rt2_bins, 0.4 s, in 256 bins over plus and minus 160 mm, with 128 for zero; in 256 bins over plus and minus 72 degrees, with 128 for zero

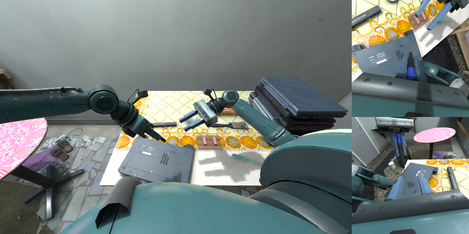R 401 -174 204, 0 93 -38, 100 0 0, 39. L 377 -48 216, -8 -50 -86, -89 -35 29, 17. Base. Head -20 45. Camera 106 -28 572, 66 -24 -71, -34 -94 0

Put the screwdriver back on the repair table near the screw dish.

0 128 128 128 128 128 128 165 138 116 128 128 167 187 255 128 128 128 128 128
